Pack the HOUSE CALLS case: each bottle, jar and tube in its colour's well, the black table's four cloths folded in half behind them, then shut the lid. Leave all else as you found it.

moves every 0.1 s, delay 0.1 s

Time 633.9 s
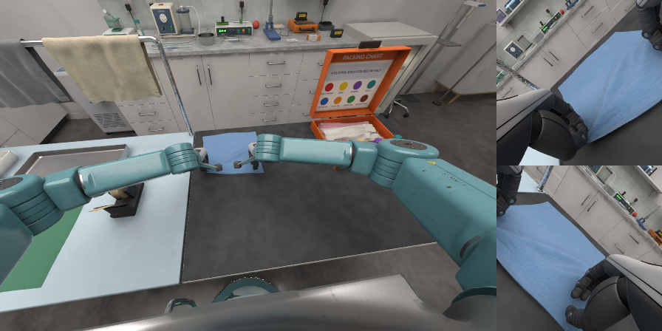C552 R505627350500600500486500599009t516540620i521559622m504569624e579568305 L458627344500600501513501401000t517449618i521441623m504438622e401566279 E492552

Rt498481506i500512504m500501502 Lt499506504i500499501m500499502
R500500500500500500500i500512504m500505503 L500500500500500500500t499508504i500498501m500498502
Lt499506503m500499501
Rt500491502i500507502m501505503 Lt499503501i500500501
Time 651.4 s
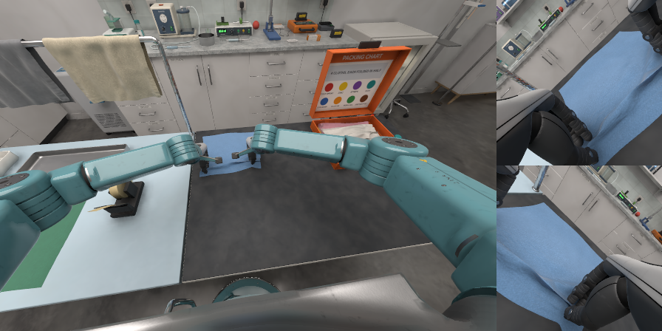C552 R503626358500600498486502599003t515534625i521551626m504551625e574568306 L458626349500600499514499401012t515478626i521453624m504449626e403566281 E492552

R502505500t501521493i498488495m501494497 Lt502473493i498510496m501505496
Rt503532486i497482491m501491494 Lt504464487i498516492m501508495
Rt504534485i498480490m501490495 Lt504468487i499517491m501508496
Li499518491m500507497
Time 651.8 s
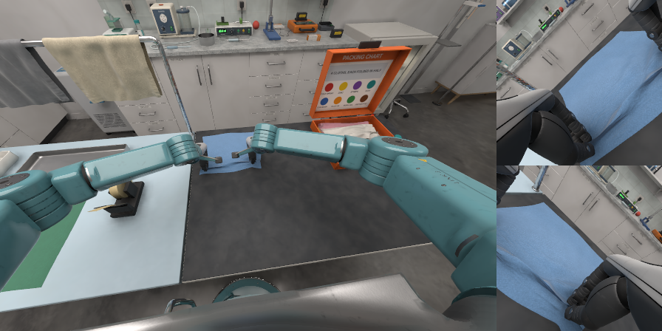C552 R503626358500600498486502599000t515535625i520549625m504548624e574568306 L458626350500600500514500401000t515468624i519455624m505454623e403566281 E492552

Rm500491495 Lt504468486
L499504500t504468486i498518490m500507497
Lt504466486
Ri498479489
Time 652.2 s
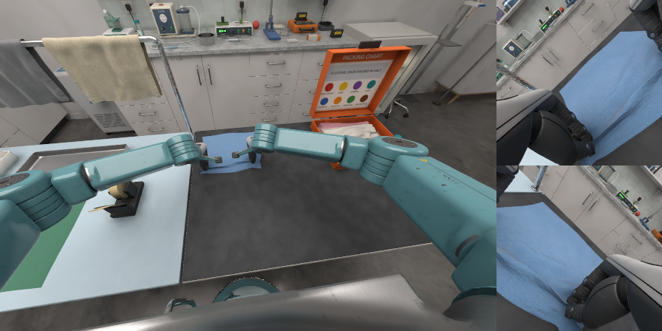C552 R504626358500600498486502599000t515536624i521549625m507548625e574568306 L458626350500600500514500401000t515468624i521455624m504458622e403566281 E492552

Lm500506497
hold
R500504499 L499503500
R500503499 L500502500
